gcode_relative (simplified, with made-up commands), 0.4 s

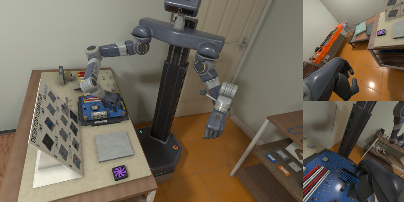R 365 -238 62, -18 -11 -98, -74 67 6, 14, tips 17 27 107, 17 67 108, 6 44 74, -10 40 66, -22 39 59. L 431 353 182, 0 0 -100, -100 0 0, 4, tips 18 -33 107, 18 -61 108, 6 -43 74, -10 -40 66, -21 -39 59. Base. Camera 1140 305 797, -77 -27 -58, -42 90 14

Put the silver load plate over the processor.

T1 G91 G1 X3.4 Y-20.2 Z19.5 A0.0 B0.0 C-11.5 S0.0
T1 M100 (thumb) 1.3 13.3 -4.3
T1 M100 (index) 1.6 -12.5 -4.7
T1 M100 (middle) 0.1 -0.1 -2.4
T1 M100 (ring) 0.0 -0.2 -1.5
T1 M100 (little) 0.8 1.2 -1.3
T2 G91 G1 X0.0 Y0.0 Z0.0 A0.0 B0.0 C0.0 S3.4
